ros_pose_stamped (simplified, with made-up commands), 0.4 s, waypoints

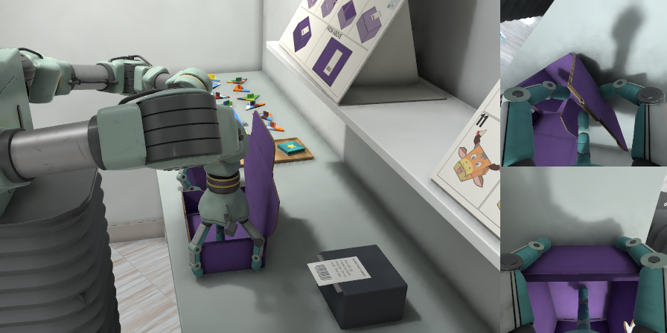R 462 -69 778, 0 -2 -100, -89 47 -1, 110, tips 0 -63 146, 55 29 147, -57 32 146. L 451 171 788, 12 -37 -92, -1 93 -37, 45, tips 0 33 133, 26 -15 132, -26 -15 132. Base. Camera 388 -908 1386, 13 89 -44, 99 -14 1
right_pose: {position: {x: 0.4621, y: -0.0690, z: 0.7783}, orientation: {x: 0.517, y: -0.856, z: 0.009, w: 0.007}}
right_gripper: {position: 0.1104}
right_thumb: {thumb_x: 0.0000, thumb_y: -0.0626, thumb_z: 0.1462}
right_index: {index_x: 0.0548, index_y: 0.0293, index_z: 0.1467}
right_middle: {middle_x: -0.0566, middle_y: 0.0318, middle_z: 0.1463}
left_pose: {position: {x: 0.4509, y: 0.1708, z: 0.7883}, orientation: {x: -0.015, y: 0.980, z: -0.190, w: 0.057}}
left_gripper: {position: 0.0454}
left_thumb: {thumb_x: 0.0000, thumb_y: 0.0326, thumb_z: 0.1332}
left_index: {index_x: 0.0256, index_y: -0.0149, index_z: 0.1323}
left_middle: {middle_x: -0.0259, middle_y: -0.0149, middle_z: 0.1324}
base: {forward: 0.0000, left: 0.0000, turn_left: 0.000}

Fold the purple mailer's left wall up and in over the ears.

right_pose: {position: {x: 0.4608, y: -0.0679, z: 0.7731}, orientation: {x: 0.519, y: -0.854, z: 0.020, w: 0.014}}
right_gripper: {position: 0.1097}
right_thumb: {thumb_x: 0.0000, thumb_y: -0.0614, thumb_z: 0.1464}
right_index: {index_x: 0.0537, index_y: 0.0313, index_z: 0.1468}
right_middle: {middle_x: -0.0574, middle_y: 0.0327, middle_z: 0.1470}
left_pose: {position: {x: 0.4523, y: 0.1439, z: 0.8220}, orientation: {x: -0.015, y: 0.985, z: -0.161, w: 0.055}}
left_gripper: {position: 0.0430}
left_thumb: {thumb_x: 0.0000, thumb_y: 0.0286, thumb_z: 0.1322}
left_index: {index_x: 0.0260, index_y: -0.0152, index_z: 0.1323}
left_middle: {middle_x: -0.0262, middle_y: -0.0153, middle_z: 0.1323}
